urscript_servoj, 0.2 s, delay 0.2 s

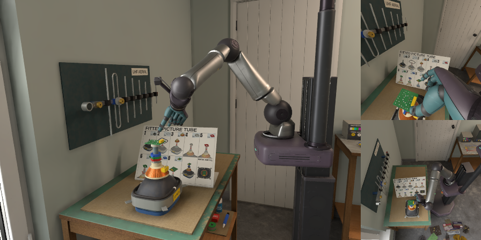R joints -10 39 49 89 112 -100 0, 521 193 348, 54 -11 -83, -17 -99 2, 50, tips 15 2 125, 15 91 126, 6 43 74, -10 40 66, -21 39 59. Torso joints 760. Base. Camera 243 1130 552, 22 -96 -18, -98 -22 -3
servoj([-0.1708, 0.6757, 0.8510, 1.5479, 1.9575, -1.7487, 0.0015])
rq_move(123)
set_thumb([0.015, 0.002, 0.125])
set_index([0.015, 0.091, 0.126])
set_middle([0.006, 0.043, 0.074])
set_ring([-0.010, 0.040, 0.066])
set_little([-0.021, 0.039, 0.059])
set_torso([0.760])
set_base([0.000, 0.000, 0.0000])

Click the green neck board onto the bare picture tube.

servoj([-0.0596, 0.4303, 0.9513, 1.8140, 2.1229, -1.7100, 0.0563])
set_index([0.014, 0.092, 0.126])
set_base([0.000, 0.000, -0.0006])
